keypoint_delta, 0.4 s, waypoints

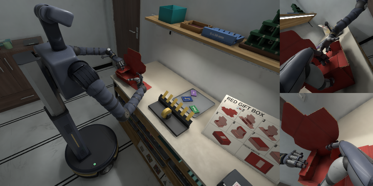R -43 730 1043, -76 11 64, 64 6 76, 96, tips 13 -30 114, 25 105 125, 14 105 125, -10 43 73, -19 35 61. L -172 730 1162, 36 88 -31, -67 47 58, 44, tips 15 -15 124, 24 -75 125, 7 -74 125, -10 -41 65, -22 -40 59. Base. Camera 807, 2 67 74, 100 -2 0

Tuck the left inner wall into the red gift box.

R499512499502493505497503497t500500500i499501499m493501500r499504511l500499500 L502501501502499497496503502t501497500i500501500m500501499l500500500 B500500500
